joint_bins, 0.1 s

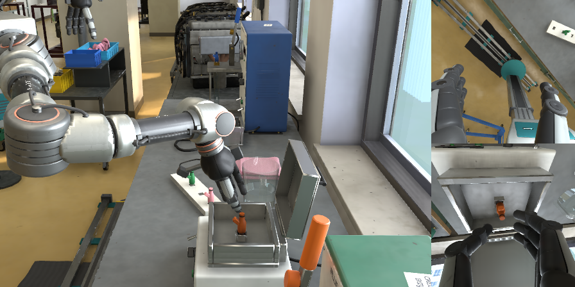R joints 112 114 -116 106 -106 65 122, 371 -646 224, 36 -14 -92, 58 81 11, 36, tips 0 -28 145, 23 26 146, 0 26 146, -23 26 147. L joints 125 47 -100 106 -63 99 -31, 434 215 514, 0 0 -100, 0 -100 0, 126, tips 0 76 145, 23 -74 147, 0 -74 147, -23 -74 147. Torso joints 811. Base. Camera -274 -1325 735, 61 70 -37, 76 -65 0

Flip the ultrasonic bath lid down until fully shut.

130 129 127 128 127 129 128 73 128 128 128 128 128 128 128 128 128 128 128 128 128 128 128 128 128 128 128 255 128 128 128 128 128 128 128 128 128 128 128 128 128 128 128 128
